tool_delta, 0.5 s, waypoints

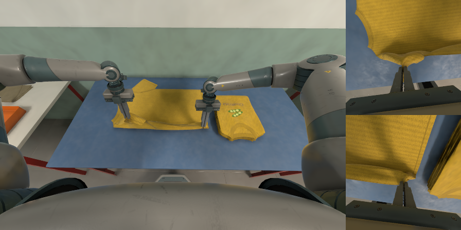R 193 638 354, 0 94 -35, 100 1 0, 3. L -259 550 359, 0 97 -23, 100 0 1, 5. Base. Head 0 56. Camera 717, 0 83 56, 100 0 0

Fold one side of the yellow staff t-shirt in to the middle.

R472500511500501500498 L471500507500501500497 B526500500 E501500
